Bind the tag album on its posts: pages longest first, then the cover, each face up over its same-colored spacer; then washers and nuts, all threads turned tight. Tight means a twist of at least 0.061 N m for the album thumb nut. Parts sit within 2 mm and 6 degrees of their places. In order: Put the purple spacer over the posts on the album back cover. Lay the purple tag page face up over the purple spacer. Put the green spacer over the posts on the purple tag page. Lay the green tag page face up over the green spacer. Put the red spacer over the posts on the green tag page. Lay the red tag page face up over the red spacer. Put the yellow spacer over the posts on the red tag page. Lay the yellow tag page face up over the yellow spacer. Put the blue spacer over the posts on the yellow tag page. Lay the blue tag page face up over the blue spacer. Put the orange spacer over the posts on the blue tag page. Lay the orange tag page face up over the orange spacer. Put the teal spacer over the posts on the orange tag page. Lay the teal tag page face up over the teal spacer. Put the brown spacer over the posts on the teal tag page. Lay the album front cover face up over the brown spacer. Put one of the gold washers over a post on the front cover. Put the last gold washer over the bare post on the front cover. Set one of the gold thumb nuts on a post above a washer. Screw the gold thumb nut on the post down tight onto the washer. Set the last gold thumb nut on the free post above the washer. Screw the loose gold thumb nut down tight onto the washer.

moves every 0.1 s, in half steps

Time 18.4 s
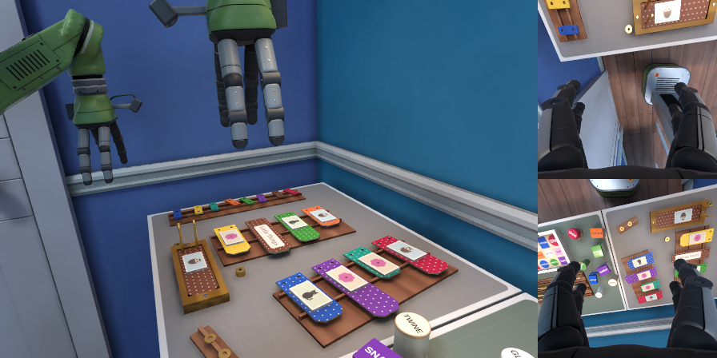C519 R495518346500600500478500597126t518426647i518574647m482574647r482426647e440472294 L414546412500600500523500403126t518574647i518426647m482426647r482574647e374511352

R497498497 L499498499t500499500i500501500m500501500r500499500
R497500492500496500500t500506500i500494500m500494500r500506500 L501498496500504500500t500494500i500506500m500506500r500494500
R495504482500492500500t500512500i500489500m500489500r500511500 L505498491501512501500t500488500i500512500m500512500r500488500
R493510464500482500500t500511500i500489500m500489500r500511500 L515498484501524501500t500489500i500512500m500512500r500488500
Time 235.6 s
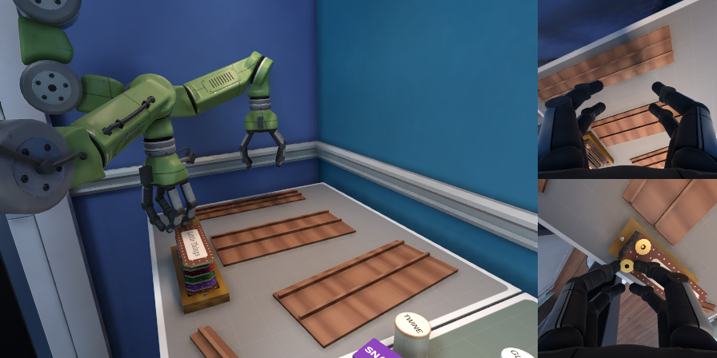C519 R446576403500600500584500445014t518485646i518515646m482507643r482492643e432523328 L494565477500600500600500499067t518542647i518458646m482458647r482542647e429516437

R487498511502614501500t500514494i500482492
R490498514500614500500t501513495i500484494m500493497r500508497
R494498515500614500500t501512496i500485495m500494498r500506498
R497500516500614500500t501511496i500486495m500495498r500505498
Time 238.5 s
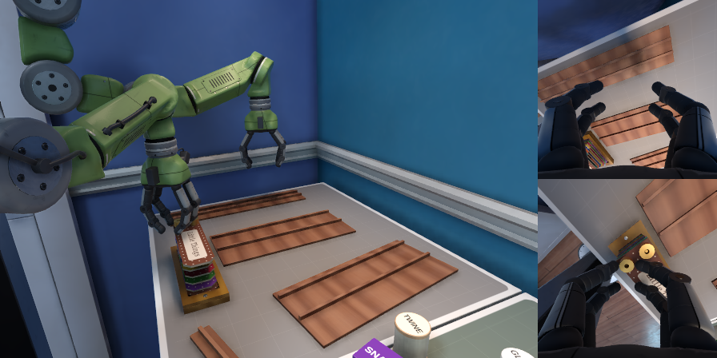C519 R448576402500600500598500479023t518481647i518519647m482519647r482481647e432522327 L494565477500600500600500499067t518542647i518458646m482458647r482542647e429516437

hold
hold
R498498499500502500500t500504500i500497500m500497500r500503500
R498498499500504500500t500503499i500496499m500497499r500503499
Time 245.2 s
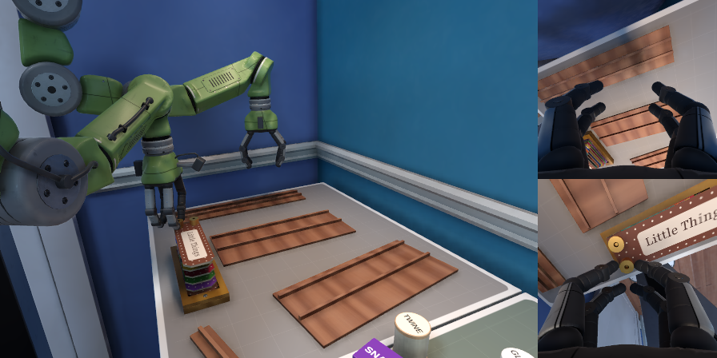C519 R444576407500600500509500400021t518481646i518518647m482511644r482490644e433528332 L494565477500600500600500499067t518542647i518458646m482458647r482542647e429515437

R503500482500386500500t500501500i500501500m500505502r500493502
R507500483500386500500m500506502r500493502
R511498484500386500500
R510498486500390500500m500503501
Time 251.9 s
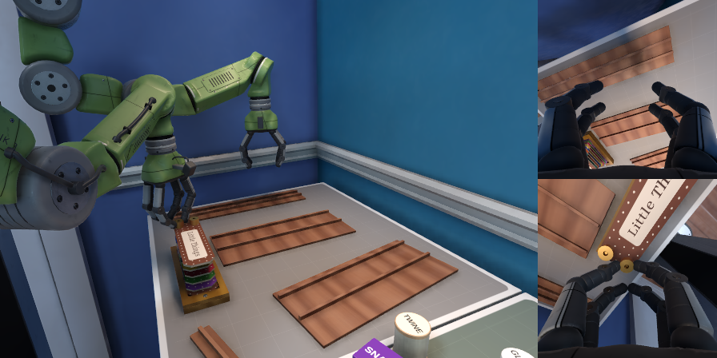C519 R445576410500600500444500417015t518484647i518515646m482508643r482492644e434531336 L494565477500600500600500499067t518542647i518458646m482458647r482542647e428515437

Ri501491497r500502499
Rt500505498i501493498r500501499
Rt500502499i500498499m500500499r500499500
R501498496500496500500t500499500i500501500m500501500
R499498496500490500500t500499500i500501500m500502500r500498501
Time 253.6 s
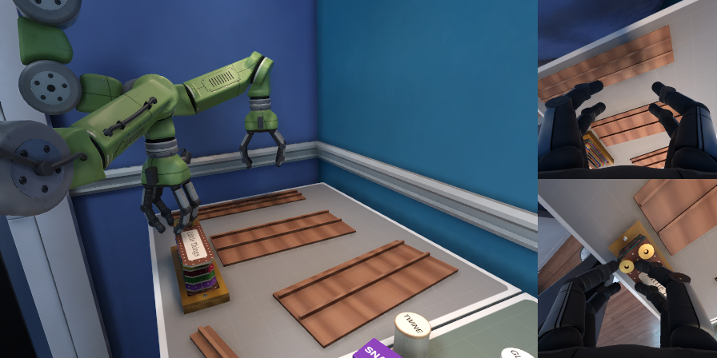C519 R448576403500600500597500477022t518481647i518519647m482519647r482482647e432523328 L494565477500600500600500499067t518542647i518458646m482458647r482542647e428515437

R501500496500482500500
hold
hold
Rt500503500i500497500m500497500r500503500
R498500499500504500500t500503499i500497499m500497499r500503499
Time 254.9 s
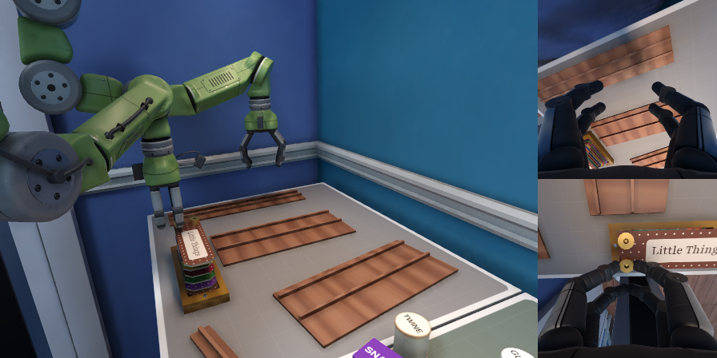C519 R444576406500600500528500404014t518484646i518515646m482506642r482494642e433526330 L494565477500600500600500499067t518542647i518458646m482458647r482542647e428515437

R496500515500614500500t501513495i500483493m500492497r500508497
R500498515500610500500t501512496i500484494m500493498r500507498
R503498511500598500500t501511496i500485495m500495498r500505498
R506500508501578498500t500510496i500487495m500496498r500504498
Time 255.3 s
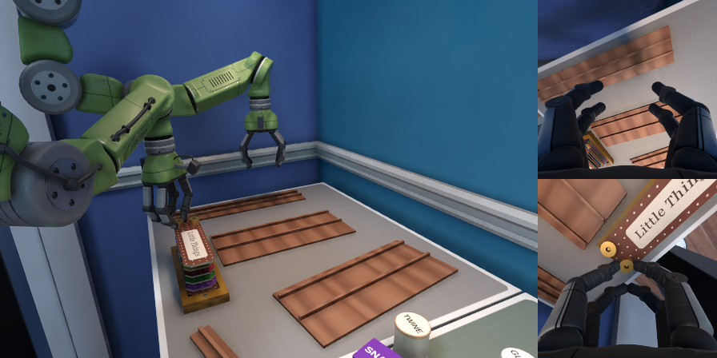C519 R445576409500600500456500410015t519484647i518515646m482506643r482494643e433530334 L494565477500600500600500499067t518542647i518458646m482458647r482542647e428515437

R503500503500546500500t500508497i500489496m500498499r500502499
R501500498500518500500t500507497i500491497m500501500r500499500
Rt500506498i500492498
Rt500505498i500493498m500501501r500499501
Rt500504498i500495498
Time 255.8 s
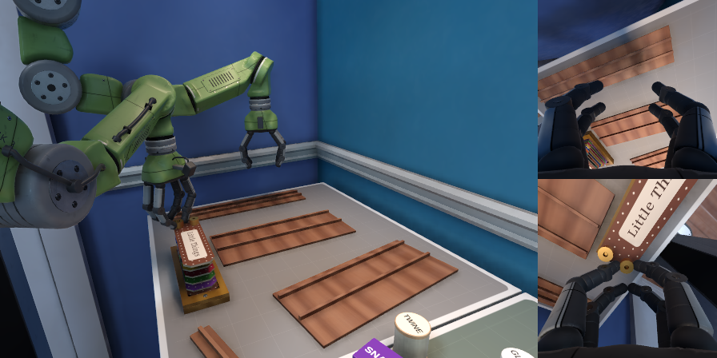C519 R445576409500600500444500417016t518484647i518515647m482508644r482492644e434531335 L494565477500600500600500499067t518542647i518458646m482458647r482542647e428515437

Rt500502499i500498499m500499500r500501500
R499498498502498501500t500499500i500501500m500500499r500500499
R499498498502490501500t500499500i500501500m500501499r500499499
R497500495500478500500t500498500i500502500m500502500r500498500
R496500491501444498500t500498500i500502500m500503500r500497500
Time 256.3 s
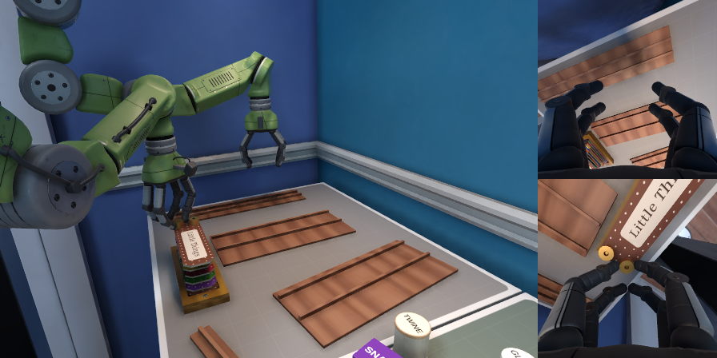C519 R445576409500600500451500413019t518482647i518517647m482508643r482491643e433531335 L494565477500600500600500499067t518542647i518458646m482458647r482542647e428515437

R494498486501408498500
R495500482500390500500t501500500m500503500r500497500
R499500481500388500500t500501500m500506502r500495502
R504500480500388500500m500506503r500494503
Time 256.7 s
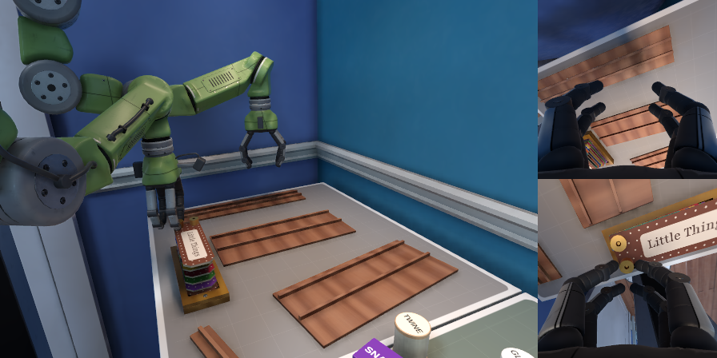C519 R445576406500600500519500402022t519481647i518518647m482512644r482488644e433528331 L494565477500600500600500499067t518542647i518458646m482458647r482542647e428515437

R506498481500386500500m500506502r500494502
R509500484500386500500m500504501r500496501
R512500487500390500500
R511500491501402498500
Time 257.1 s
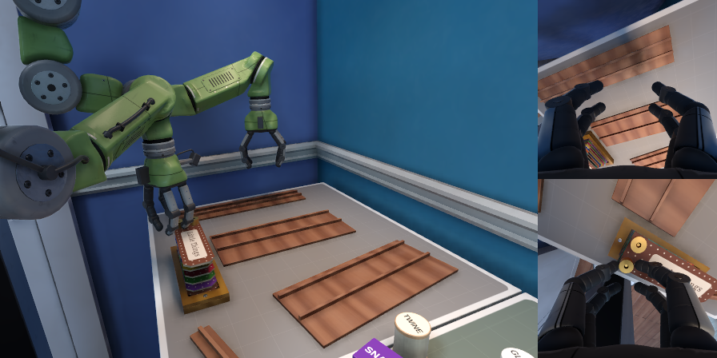C519 R446576403500600500584500445021t518482647i518518647m482518646r482482646e432524328 L494565477500600500600500499067t518542647i518458646m482458647r482542647e429515437

R510498495501420498500
R505498497500454500500
hold
R499498498500498500500
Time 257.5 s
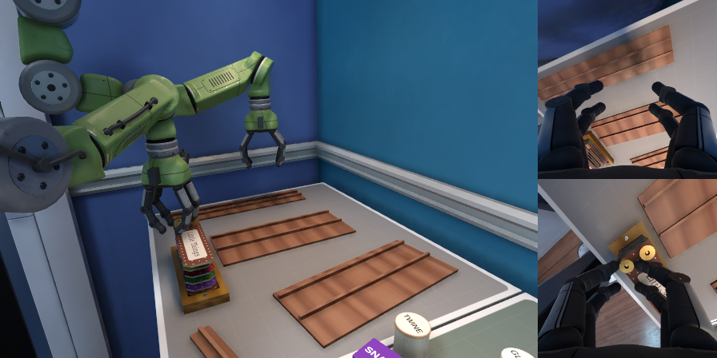C519 R448576403500600500598500480021t518482647i518518647m482518646r482482646e432522328 L494565477500600500600500499067t518542647i518458646m482458647r482542647e428515437

Rr500499501
hold
R498500499t500503500i500497500m500498501r500502501
Rt500502499i500497499m500499500r500503499
R498500499500502500500t500507498i500491497m500492498r500510497
R498500499500510500500t500511496i500484494m500485494r500516494
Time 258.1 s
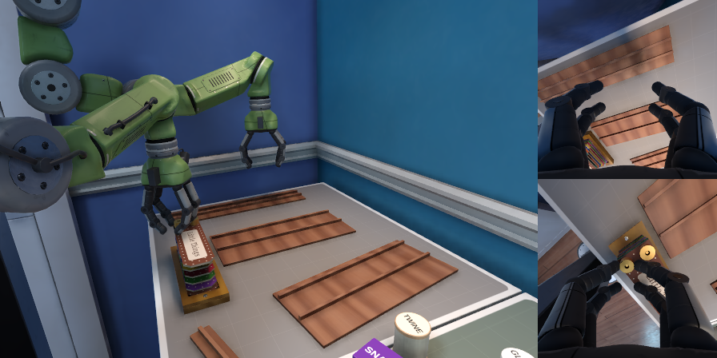C519 R448576403500600500598500479017t518484646i518516646m482516646r482485646e432522328 L494565477500600500600500499067t518542647i518458646m482458647r482542647e428515437

R496498499500522500500t500514495i500481492m500482492r500518492
R491498502500556500500m500487494r500512494
R486498504501590498500t500514495i500482493m500491497e501510504
R485500508501610498500t500512495i500483493m500493497r500506497e500512508
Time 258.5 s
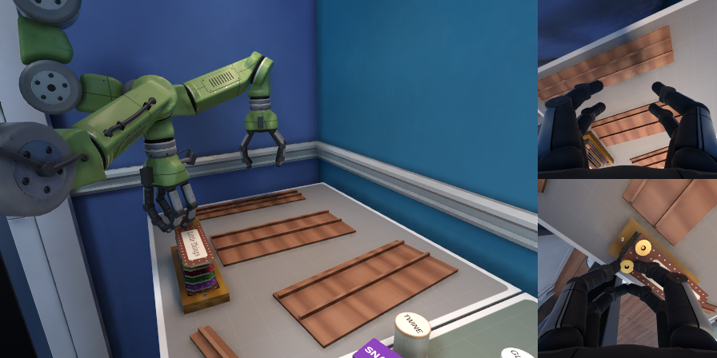C519 R446576403500600500584500445014t518485646i518515646m482506642r482495642e433524328 L494565477500600500600500499067t518542647i518458646m482458647r482542647e429515437

R487500511500614500500i500484494m500494498r500505498
R490500512502614501500t500510496i500486495m500496499r500504499
R494498515500614500500t500509497i500488496m500498500r500502500
R496500515500614500500t500508497i500489496m500499500r500502500
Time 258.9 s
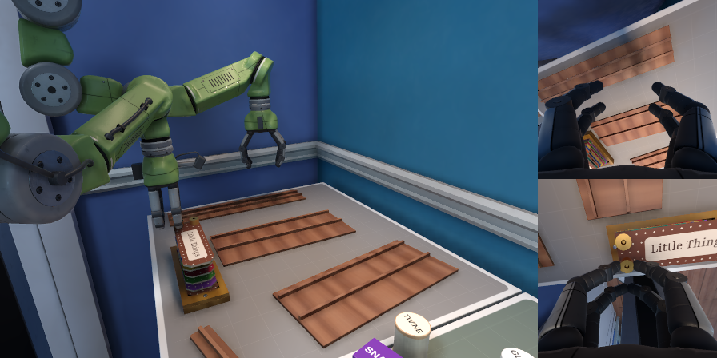C519 R444576406500600500518500402014t518485646i518515646m482507643r482494643e433527331 L493565477500600500600500499067t518542647i518458646m482458647r482542647e429516437

R500500515500610500500i500490497r500501500
R503500511502598501500t500506498i500492497m500501500r500499500
R504500507500580500500t500505499i500493498m500502501r500498501
R503500503500546500500t500504499i500494498m500503501r500497501
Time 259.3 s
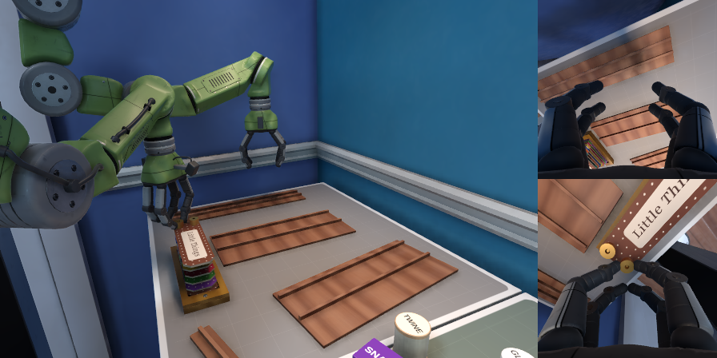C519 R445576409500600500451500413015t518484647i518515646m482508644r482492644e433531335 L494565477500600500600500499067t518542647i518458646m482458647r482542647e429516437

Ri500495498m500503501r500497501
R499500498500502500500t501504499i500496499m500504501r500497501
Rt501503499i500497499r500497501
Rt500502499
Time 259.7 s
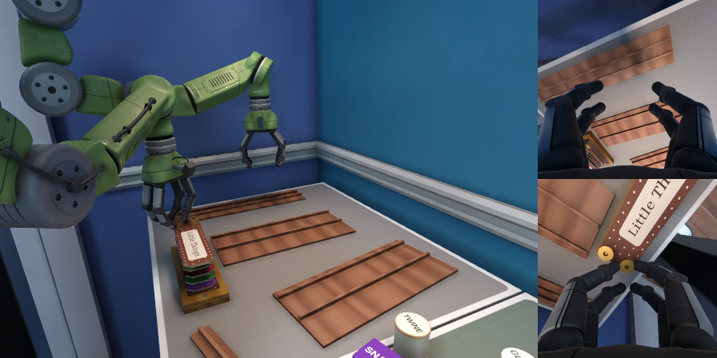C519 R445576410500600500444500417016t518484647i518516647m482511645r482489645e434531335 L493565477500600500600500499067t518542647i518458646m482458647r482542647e429516437

Rt500501500i500499500m500499500r500501500
R499500496500498500500t499500500i500501500
R499500496500490500500t500499500m500500499r500500499
R497500495500478500500t500498500i500502500m500502500r500498500
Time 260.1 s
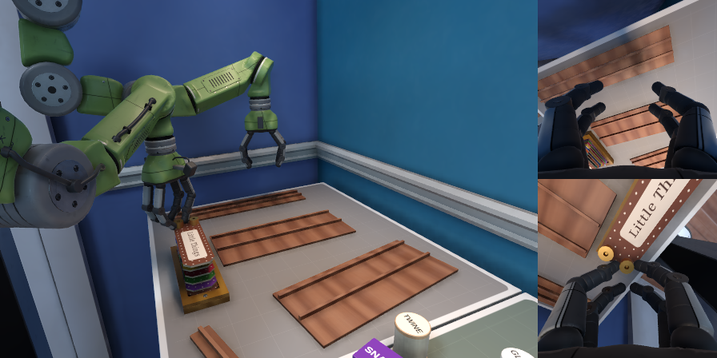C519 R445577409500600500448500414018t518483647i518517647m482511644r482489645e434531335 L494565477500600500600500499067t518542647i518458646m482458647r482542647e429516437

R495498490500444500500t500497500i500503500m500503500r500497500
R494498484502410501500r500497500
R497498482502390501500i500501500m500503501r500497501
R499500481500386500500t500500499m500504501r500496501
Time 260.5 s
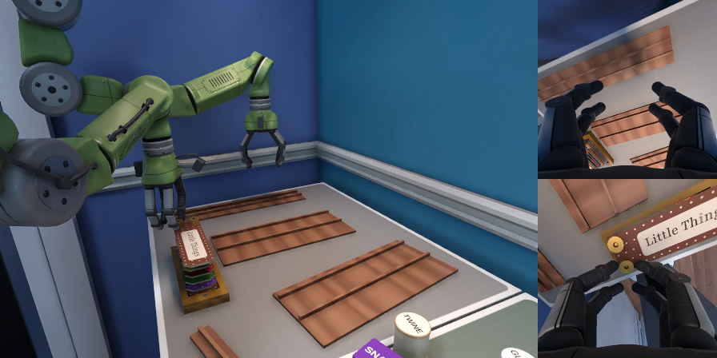C519 R444576407500600500509500400023t518480647i518519647m482514645r482486645e433528332 L494565477500600500600500499067t518542647i518458646m482458647r482542647e429516437

R503500482500386500500m500504501r500496501
R507498483500388500500m500503501r500496501
R510498486501388498500m500502501
R512498489501388498500
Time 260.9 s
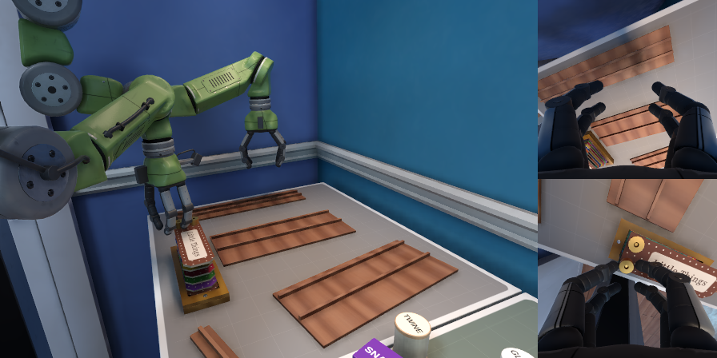C519 R446576404500600500578500437023t518481646i518519647m482518646r482482646e433525329 L494565477500600500600500499067t518542647i518458646m482458647r482542647e429516437

R509500490500402500500
R509500492500422500500m500501500
R506500495500454500500
R501498498500482500500
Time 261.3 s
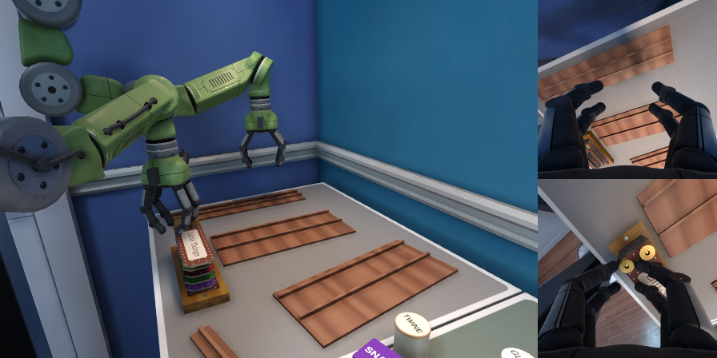C519 R448577403500600500598500480023t518481646i518519647m482519646r482482646e432522327 L494565477500600500600500499067t518542647i518458646m482458647r482542647e429516437

hold
hold
Rt500502500i500497500m500498500r500502500
R499500498500502500500t500504500i500495500m500496500r500504500
R498500499500510500500t500504500i500496500m500496500
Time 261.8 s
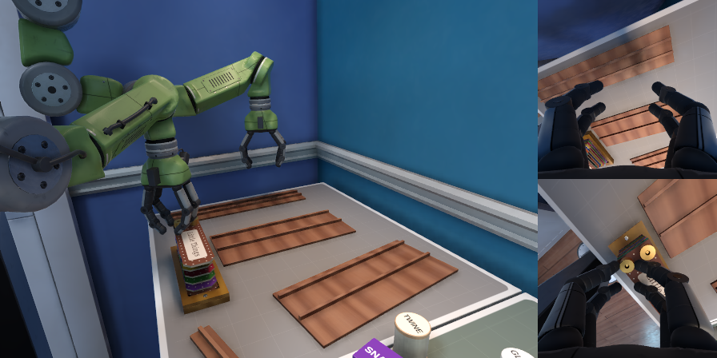C519 R448577403500600500598500479018t518483647i518517647m482517646r482484646e432522328 L494565477500600500600500499067t518542647i518458646m482458647r482542647e429516437

R496500499500522500500t500502499i500496498m500497499r500503499
R491500502500556500500t501506497i500489495m500491496r500509496
R486498504500590500500t501511495i500483492m500484493r500515493
R485498510501610498500t500512495i500482492m500485493r500515493
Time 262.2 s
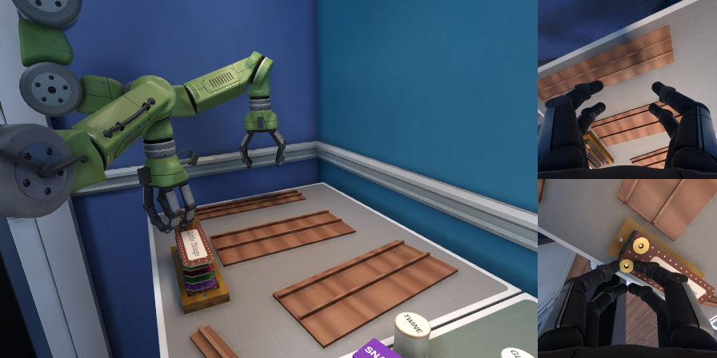C519 R446577403500600500578500437014t519484646i518514645m482506642r482494642e433524328 L494565477500600500600500499067t518542647i518458646m482458647r482542647e429516437

R486498513500614500500t500513495i500482493m500489496r500511496
R490498514502614501500
R492498514502614501500e501512517
R496500515500614500500
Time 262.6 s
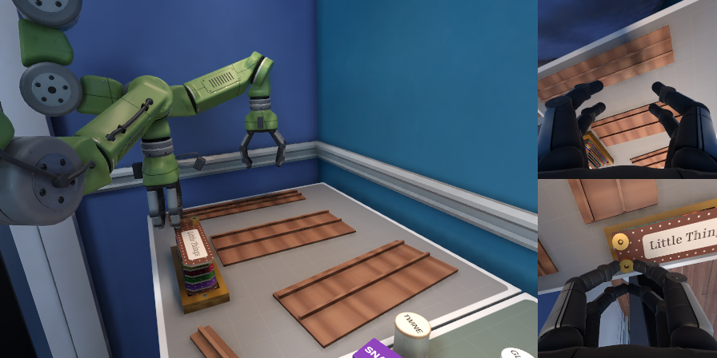C519 R444577407500600500498500400014t518485646i518514646m482506643r482494643e433528332 L494565477500600500600500499067t518542647i518458646m482458647r482542647e429516437

R500500515500610500500
R504498514500598500500t500511496i500484494m500493497r500507497
R504498509500578500500i500485494m500494497r500506497
R503498505500546500500t500510496i500486494r500505497
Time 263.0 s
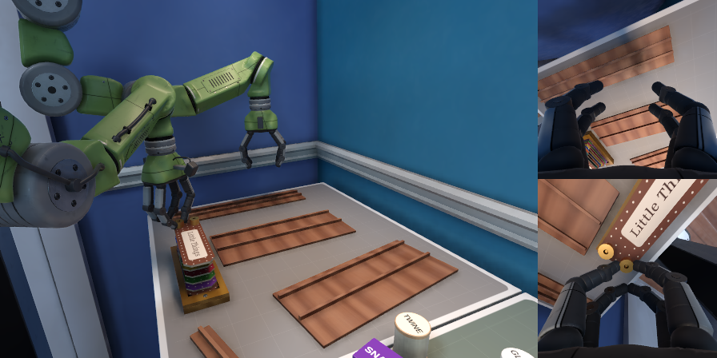C519 R445577410500600500447500415014t518484646i518514646m482506643r482494643e433530335 L494565477500600500600500499067t518542647i518458646m482458647r482542647e429516437

Ri500486495m500495498r500505498
Rt500509497i500487495m500496498r500504498
R499500498501500498500
Ri501488495m500497498
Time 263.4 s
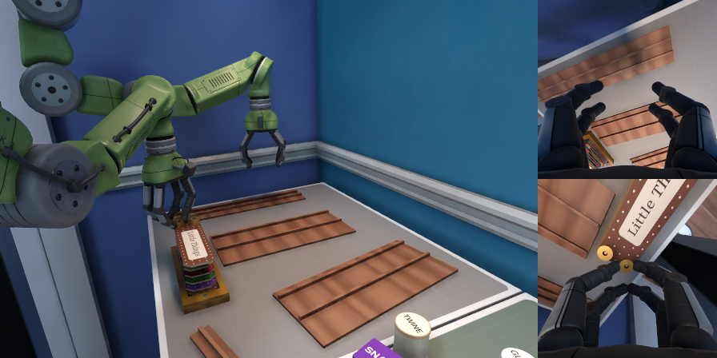C519 R445577410500600500444500417014t518484646i518514646m482506643r482494643e433531335 L493565477500600500600500499067t518542647i518458646m482458647r482542647e429516437

Rt500508497r500503499
Rt500506498i500491497m500498499r500502499
Rt500502499i500497499m500499500r500501500
R499498496500496500500t500499500i500501500m500500501r500499500
R499498496500490500500t500499500i500501500m500501500r500499500
R497500495500478500500t500498500i500502500m500502500r500498500
